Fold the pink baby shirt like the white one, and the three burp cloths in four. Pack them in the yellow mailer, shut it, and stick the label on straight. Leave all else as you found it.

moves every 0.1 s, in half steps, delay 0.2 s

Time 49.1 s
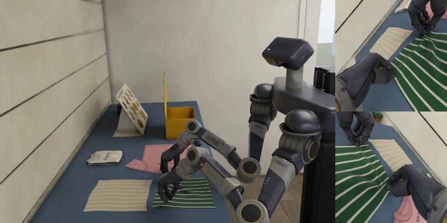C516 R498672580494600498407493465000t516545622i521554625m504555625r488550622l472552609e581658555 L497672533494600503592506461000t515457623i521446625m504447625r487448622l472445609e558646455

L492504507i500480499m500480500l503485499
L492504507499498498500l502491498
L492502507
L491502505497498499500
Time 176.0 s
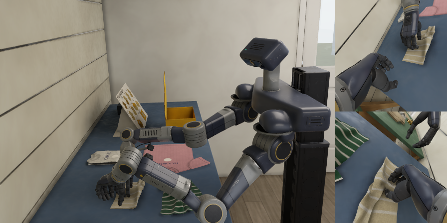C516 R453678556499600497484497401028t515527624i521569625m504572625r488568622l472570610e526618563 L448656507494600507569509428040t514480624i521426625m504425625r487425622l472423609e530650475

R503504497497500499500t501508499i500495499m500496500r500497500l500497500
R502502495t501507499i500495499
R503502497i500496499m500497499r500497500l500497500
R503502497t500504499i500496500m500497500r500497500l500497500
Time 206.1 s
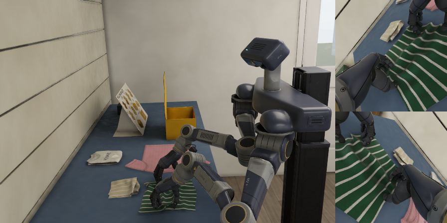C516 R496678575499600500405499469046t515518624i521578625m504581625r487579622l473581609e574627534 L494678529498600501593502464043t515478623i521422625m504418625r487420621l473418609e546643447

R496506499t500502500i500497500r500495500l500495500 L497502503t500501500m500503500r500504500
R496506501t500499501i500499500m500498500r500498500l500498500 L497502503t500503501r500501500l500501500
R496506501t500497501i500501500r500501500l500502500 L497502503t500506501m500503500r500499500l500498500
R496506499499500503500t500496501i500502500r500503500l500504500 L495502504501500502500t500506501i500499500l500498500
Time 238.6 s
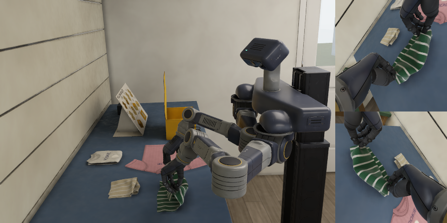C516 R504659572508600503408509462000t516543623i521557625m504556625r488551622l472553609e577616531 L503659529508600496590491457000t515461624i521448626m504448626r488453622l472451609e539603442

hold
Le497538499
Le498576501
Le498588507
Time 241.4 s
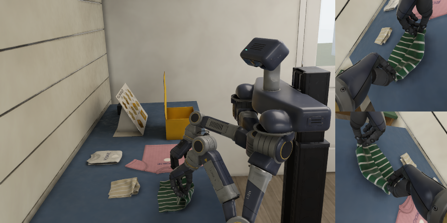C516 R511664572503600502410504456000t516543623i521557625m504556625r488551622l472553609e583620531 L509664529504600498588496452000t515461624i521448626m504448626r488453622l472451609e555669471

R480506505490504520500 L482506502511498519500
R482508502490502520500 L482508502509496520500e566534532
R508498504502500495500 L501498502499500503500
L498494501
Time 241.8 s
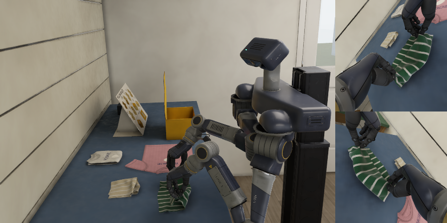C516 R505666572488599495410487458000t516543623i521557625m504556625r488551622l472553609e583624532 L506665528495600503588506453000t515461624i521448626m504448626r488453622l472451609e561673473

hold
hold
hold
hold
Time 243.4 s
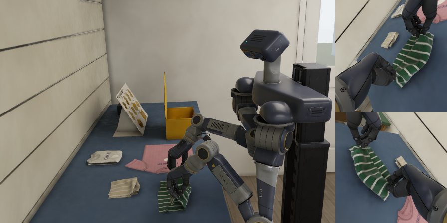C516 R507665572494600498410494457000t516543623i521557625m504556625r488551622l472553609e584617533 L505664528494600502588507453000t515461624i521448626m504448626r488453622l472451609e574669479

Re504480507 Le556476553
Re504480507 L503500501500500500500e555474568
Re504482507 Le553472579
Re502484506 L501498504e545470582
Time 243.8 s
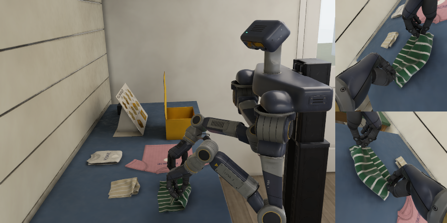C516 R507665572494600498410494457000t516543623i521557625m504556625r488551622l472553609e586613534 L506665528494600502588507453000t515461624i521448626m504448626r488453622l472451609e586664490

R503498501e501486504 Le533472571
Re501490504 L503498501e524476551
Le514484529
hold
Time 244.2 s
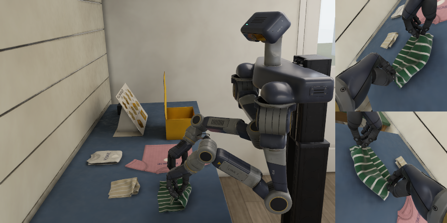C516 R507665572494600498410494457000t516543623i521557625m504556625r488551622l472553609e586610535 L505664528494600502588506453000t515461624i521448626m504448626r488453622l472451609e594658506

hold
hold
hold
hold
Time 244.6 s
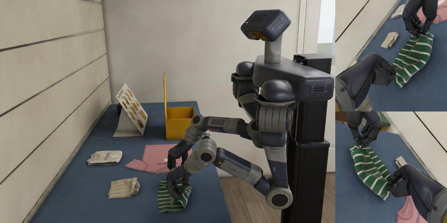C516 R507665572494600498410494457000t516543623i521557625m504556625r488551622l472553609e587609535 L505664528494600502588507453000t515461624i521448626m504448626r488453622l472451609e594657507

Le498500482
hold
Le495502480
hold
Le497500486
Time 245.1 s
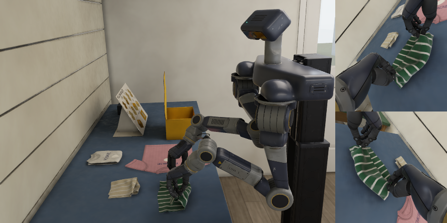C516 R507665572494600498410494457000t516543623i521557625m504556625r488551622l472553609e587609535 L505664528494600502588507453000t515461624i521448626m504448626r488453622l472451609e594657505

hold
hold
R494502502496500508500 L496502501504498505500e511500501
R486504503494500513500 L490506501506498513500
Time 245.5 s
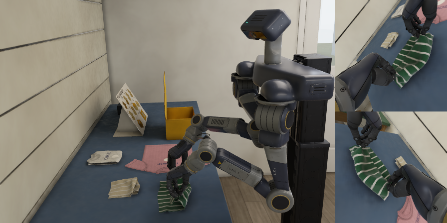C516 R507665572494600498410494457000t516543623i521557625m504556625r488551622l472553609e587609535 L505664528494600502588507453000t515461624i521448626m504448626r488453622l472451609e594657502

R486504503493502515500 L488508502507500514500
R486506503493502515500 L487508500507498514500
R486508503493502515500 L490510501507498514500
R489510504494502515500 L490512501507498514500
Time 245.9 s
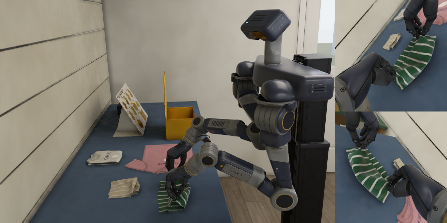C516 R504666572485599493410484459000t516543623i521557625m504556625r488551622l472553609e587613537 L503666528486599507587516454000t515461624i521448626m504448626r488453622l472451609e600656506

R488512502494502515500 L492514501507498514500
R490512501493502515500 L494516500507498514500
R492514503493502515500e506518511 L494516502507498514500
R492516501493502515500e505516509 L496516501507498514500
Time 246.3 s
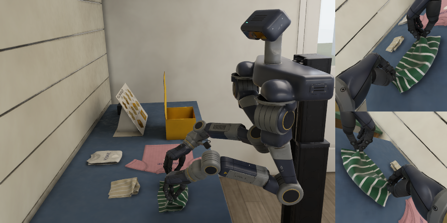C516 R500669572474596489412472461000t516543623i521557625m504556625r488551622l472553609e589618539 L500669529475596512586528457000t515461624i521448626m504448626r488453622l472451609e607653512

R492518503494502515500 L496516501507498514500
R494518502494502515500 L498516501507498514500
R496518501493502515500 L500518500507498514500
R498516501492502513500 L500516500507498514500
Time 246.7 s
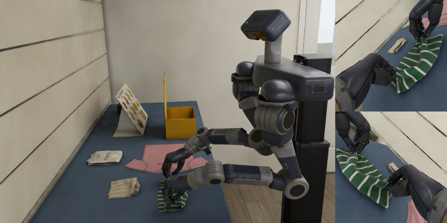C516 R498672572464592485416461464000t516543623i521557625m504556625r488551622l472553609e591622541 L498672529465592517583539460000t515461624i521448626m504448626r488453622l472451609e612651516

R501510502496500508500 L500510500
hold
hold
hold
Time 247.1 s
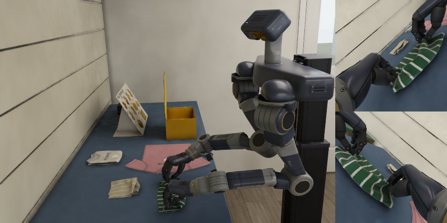C516 R497675573457588482419453466000t516543623i521557625m504556625r488551622l472553609e592625543 L498675529458588520580547462000t515461624i521448626m504448626r488453622l472451609e614650517

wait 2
R500496500 L502498499
hold
L502498499
hold
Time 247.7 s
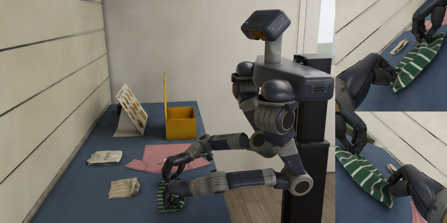C516 R497675572457588482419453466000t516543623i521557625m504556625r488551622l472553609e592624543 L498675529458589520580546462000t515461624i521448626m504448626r488453622l472451609e614650517

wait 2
R500500500505502490500 L499500503496500489500
R497502499509502478500 L497500503490498478500
R494502500510502473500 L494502500487498475500
R494502502511502471500 L494502500488498472500
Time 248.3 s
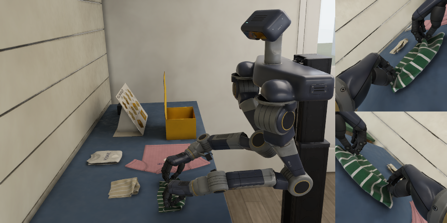C516 R497675572461591484416458465000t516543623i521557625m504556625r488551622l472553609e590622541 L497675529463591518583541461000t515461624i521448626m504448626r488453622l472451609e611651515

R494502502511502471500 L494502500488498472500
R494502502512502473500 L494502500486498473500
R496502501512502473500e459460485 L494502502486498473500
R496502501511502475500 L496502499489496474500
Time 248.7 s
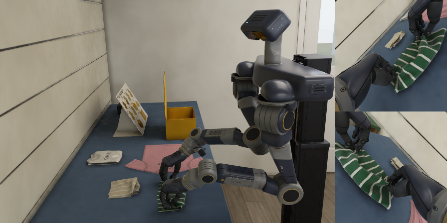C516 R496676573482598492409480464000t516543623i521557625m504556625r488551622l472553609e581616538 L496676528482598509589520460000t515461624i521448626m504448626r488453622l472451609e599656506

R496502501508502480500t500504498i499494498m500499499r500502500l500502500 L498502501491498480500t501490497i500505498m500502499r500498500l500497500
R500502500506500485500t500496500i500500499m500502500r499506500l500506500 L499502503493500486500t501497499i500500499m500498499r500493500l499493501
R500498500505500490500t499491502i500503500m500504501r500508499l501507500 L501502502496500489500t500505500i500492500m500492500r500488500l499486501
R501500502505500490500t499490502i500505500m500505501r500508500l500507500 L503502501496500489500t500502500i500496499m500495500r500492500l500494500
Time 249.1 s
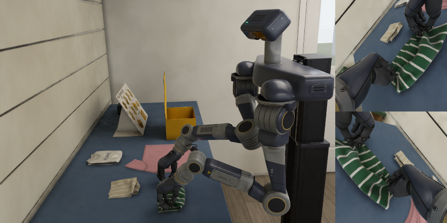C516 R495677573499600499406499465000t516542623i521557625m504556624r488552622l472554609e575610536 L496677528499600500592501460000t515461624i521448626m504448626r488452622l472450609e586657496

R503500501505500490500t500491502i500506501m500505501r500507500l500507500 L503500501496500489500t500509500i500490499m500489500r500492499l501494499
R504500501503500490500t500495500 L504498501495500491500t500504500i500496500m500496500r500496500l501497499
R507498502t500495500i500504500m500505500r500505500l500506500 L506498500t500508500i500492500m500492500r500492500l500491500
R508498504500500500500t500498500m500503500r500503500l500503500 L508498499500500500500t500504500i500496500m500496500l500493500
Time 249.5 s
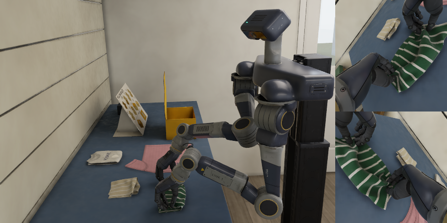C516 R496677573507600503407507465015t515532625i521562626m504562626r488562622l472563609e572608536 L496677528508600497592492461011t515466624i521440625m504440625r488441621l472440609e580657492

R510498503499500503500t500495500i500506500m500506500r500505500l500505500 L508498497503500503500t500507500i500494500m500492500r500493500l500492500
R510500503499500503500t500497500i500503500m500503500r500503500l500503500 L508498497t500504500m500495500l500496500
R508500504499500503500t500494500i500505500m500505500r500506500l500506500 L508498499t500506500i500494500m500495500r500494500l500495500
R508500504499500503500t500497500i500502500m500502500r500503500l500503500 L506500500499500503500i500496500r500496500
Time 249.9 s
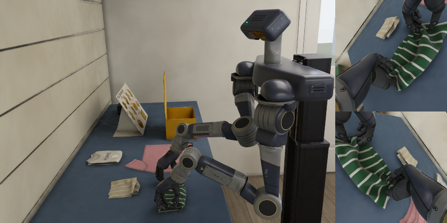C516 R497677573507600503407508465022t515528625i521566625m504566626r487566622l472568609e573608536 L497677527508600497592492461022t515472624i521434625m504434625r488434622l472432609e582657493

R508500506t500494500i500505500m500506500r500506500l500506500 L506500498t501506500i500495500m500496500r500495500l500495500
R508498504t500497500i500503500m500503500r500502500l500503500 L508498497501500502500i500496500m500496500r500496500l500496500
R508498504499500503500t500494500i500506500m500506500r500505500l500506500e501496497 L508498499t500505500i500495500m500494500r500495500l500495500
R508500504t500497500i500503500m500503500r500502500l500502500 L508500499501500502500t500504500r500496500l500496500
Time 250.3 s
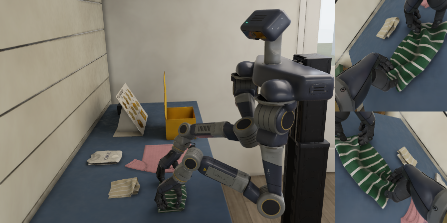C516 R498677574506600502407506465034t515522624i521572626m504572626r487573622l472575609e574609536 L498677527506600497592493461036t515479624i521428625m504428625r488427622l472425609e585657495

R508500504t500494500i500506500m500506500r500506500l500505500 L508500497t500505500i500495500m500495500r500495500l500495500
R508498504t500497500i500502500m500503500r500503500l500502500 L508498497t500504500l500496500
R508498504t500494500i500506500m500506500r500506500l500506500 L508498497501500502500t500505500i500495500m500494500r500495500l500495500
R507500502499500503500t501497500i500503500m500502500r500503500l500503500 L508500499r500497500
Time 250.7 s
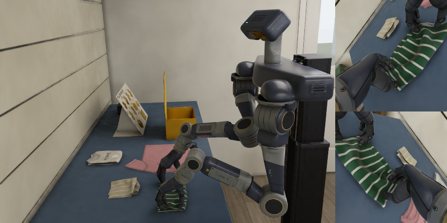C516 R500677575505600502407505465045t515517624i521577626m504577626r487577622l472579609e575608536 L500677526505600498592494461046t515484624i521422625m504422625r487421622l472420609e588657497

R507500502t501494500i500506500m500506500r500506500l501504500 L506500500t500506500i500495500m500495500r500495500l501496500
R508500504t500497500i500503500m500503500r500503500l500502500 L506498500t500504500r500497500l500497500
R508498504t500493500i500506500m500506500r500506500l501504500 L508498499t500508500i500495500m501494501r500495500l500495500
R508496504t500495500 L508496499t500507500m501494501
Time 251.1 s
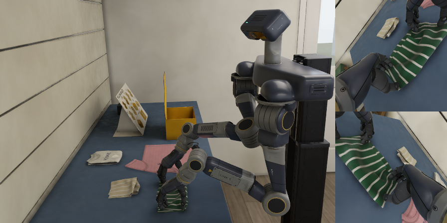C516 R501677575504600501407504465053t515513624i521581626m504581626r487582622l472584610e576609536 L501677526504600498592495461055t515488624i521418625m504417625r487417622l472415609e589657498

R505486502 L506486500t500505500
R503474501l499502500 L503474501t500501500m500499500
R502468499 L501468502t500499500
R503468501500498500500 L501468497501504502500m500502499
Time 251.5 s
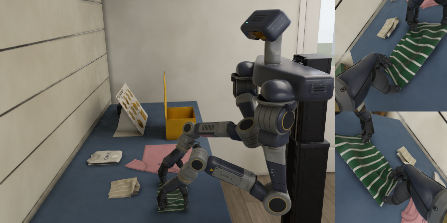C516 R502675575504600501407504464065t515506625i521587626m504587626r487588622l473588609e577608535 L502675525504600498592495461068t515495624i521413625m505411626r487413622l472410609e589657498

R499474496499490503500 L499472485501512504500t500499500m500501500
R498480494499480503500e484502503 L495478474503520503500t500499500m500501500
R497482492499476503500e479502505 L493482468503524503500
R497484491499474503500 L495482466503524503500
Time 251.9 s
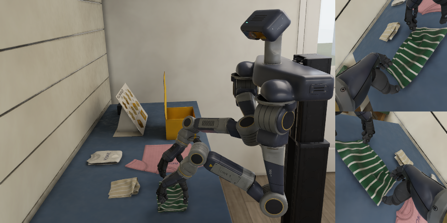C516 R501669575503600501409503460066t515506624i521587626m504587626r487588622l472588609e576607535 L502668523503600499589497455067t515495624i521413625m504412625r487413622l472410609e585657495

R497484491499474503500 L495480468503524503500e474496469
R497484492498476501500t500501500 L495480468501526504500t500499500m500501500l500501500
R497484492498476501500i500499500 L495482468501526502500
R497484492497474503500 L494482470503524501500
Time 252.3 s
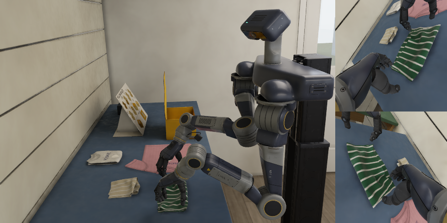C516 R500665572501600501418501443066t515506624i521587626m504587626r487588622l472588609e571608536 L500665516500600501579500439066t515494624i521413625m504413625r487413622l472410609e581657490

R497484491497474503500 L493482468503524503500
R497482492499476503500r500499500 L495482468503524503500i500501500r500501500
R497482492498476501500m500499500l500502499e475498507 L495482468503526503500
R497484492498476501500e475496507 L496482470503524503500
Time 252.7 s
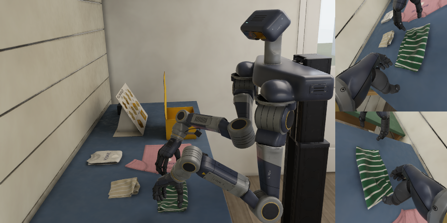C516 R499662570499600499431499428065t515507624i521586626m504587626r487588622l472588609e567610538 L498661509498600503566503425065t515493624i521413625m504413625r487413622l472411609e575655483

R499490496498486501500 L498488482501514502500
hold
L501498502500500500500
hold
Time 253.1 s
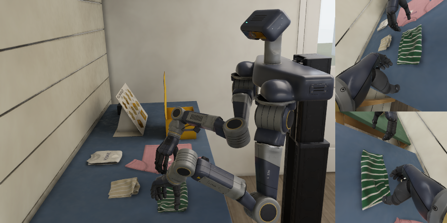C516 R498659569499600499441498419064t515507624i521586626m504586626r487587622l473587610e564610539 L497658503497600504555505417065t515493624i521414625m504413625r487413622l472411609e572653478

hold
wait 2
L503500503
hold
hold
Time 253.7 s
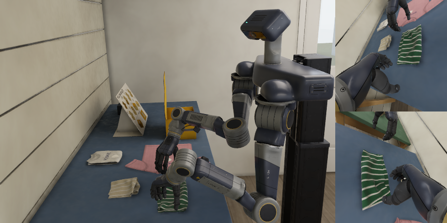C516 R498659569499600498441498420064t515507624i521586626m504586626r487587622l473587610e564610539 L497658503497600505555505417065t515493624i521414625m504413625r487413622l472411609e572653478

L501500502
hold
hold
R502502487500488500500
R502506470501476502500
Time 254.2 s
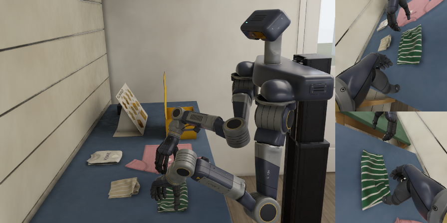C516 R498659569499600498441498420064t515507624i521586626m504586626r487587622l473587610e564610539 L497658504497600505555505417065t515493624i521414625m504413625r487413622l472411609e572653478

R505510465501474502500
R505512465498474501500
R503514465498472501500
R503514467500474500500e497504503
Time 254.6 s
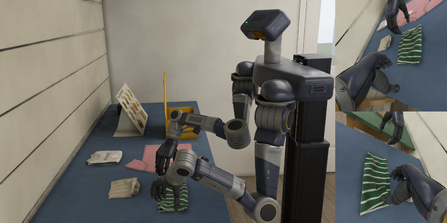C516 R499661562499600499454498411064t515507624i521586626m504586626r487587622l473587610e565612540 L497658504497600505555505417065t515493624i521414625m504413625r487413622l472411609e572653478

R504516469500474500500
R504520469500474500500
R504524473500474500500
R505526477498474501500
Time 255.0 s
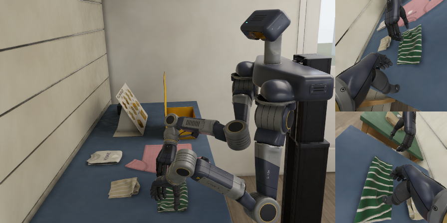C516 R499664555499600498471498404064t515507624i521586626m504586626r487587622l473587610e565613540 L497658504497600505555505417065t515493624i521414625m504413625r487413622l472411609e572653478

R504530482498474501500
R502532487500474500500
R502534493500484500500e491510510
R502532499
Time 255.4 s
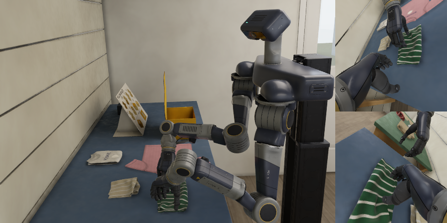C516 R500671549500600498493498400064t515507624i521586626m504586626r487587622l473587610e564618543 L497658504497600505555505417065t515493624i521414625m504413625r487413622l472411609e572653478

R503524503
R503512501
R503504501
Rt500503500i500498500m500498500r500498500l499500499
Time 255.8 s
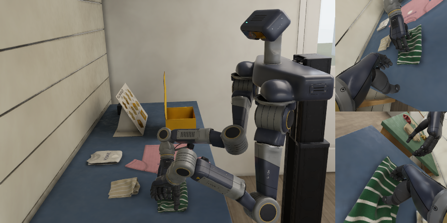C516 R500677549500600498498498400064t515507624i521586626m504586626r487587622l473587610e564619544 L497658504497600505555505417065t515493624i521414625m504413625r487413622l472411609e572653478

R502500499t500505500r500494500l499496499
R501500497t501510500i500495500m500497500
R501500496t501514499i500493500m500496499r500495500l500497499
R501500496498500501500t501514499i500493500m500495499r500496500l500498499
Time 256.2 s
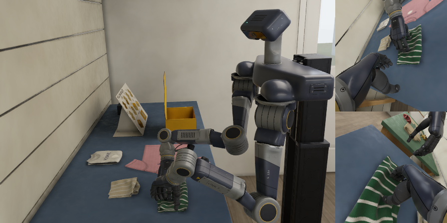C516 R500677548500600498498498400059t515510624i521584626m504584626r487582622l473582610e564619544 L497658504497600505555505417065t515493624i521414625m504413625r487413622l472411609e572653478

Rt500512498i500493499m500494499r500495500l500496500
R501500497t500509499i500493499m500493500r500493500l500494500
R501500496m500494500r500493500l500494500
R502498495t500502500i500496500m500495500r500494500l500494500
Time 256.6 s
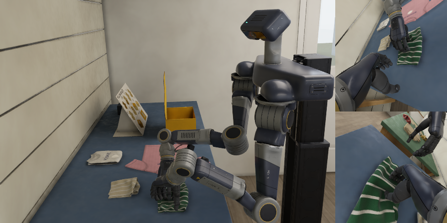C516 R500678547500600498498498400036t516525623i521575625m504577625r487576622l472578609e564619544 L497658504497600505555505417065t515493624i521414625m504413625r487413622l472411609e572653478

R503498497m500497500r500495500l500495500
R501500497t500499500m500498500l500496500
R501500497498500501500t500497501r500499500l500499500
R501498497t499495502i500502501m500501501r500502500l500502500
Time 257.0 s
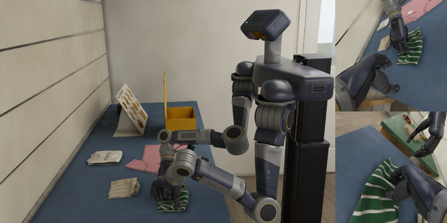C516 R500678546500600497498497400030t516527623i521571625m504572625r487569622l472571609e565619544 L497658504497600505555505417065t515493624i521414625m504413625r487413622l472411609e572653478

R503498497t500501500i500499500m500500501r500499500l500499500
R503500497t500508499i500495500m500498500r500497500l500497500
R501500497t501513497i500492499m500496499l500496500
R501500496t499500501i500498500m500497500r500499500l500499500
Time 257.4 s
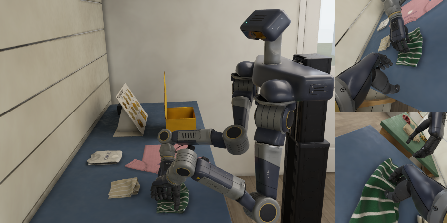C516 R500677545499600497498497400029t516526624i521570625m504572625r487568622l472571609e565619544 L497658504497600505555505417065t515493624i521414625m504413625r487413622l472411609e572653478

R501500496498500501500t500498501m500499500r500497500l500497500
Rt500501500i500498500m500498500r500497500l500497500
R502500499t501509498i500494499m500497499r500497500
R501500497498500501500m500496499r500498500l500498500
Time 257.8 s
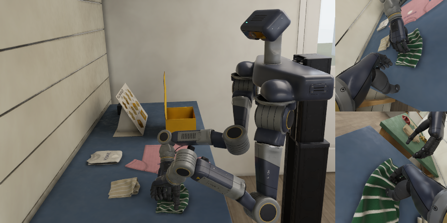C516 R499678544499600496498496400022t516530624i521567625m504569625r487565622l472567609e565619543 L497658504497600505555505417065t515493624i521414625m504413625r487413622l472411609e572653478

R502500495t500507498i500496499r500498500l500498500
R503498497497500499500t500505499i500496499m500497500r500498500l500497500
R501498497r500498500
R501498497498500501500m500498500r500498500
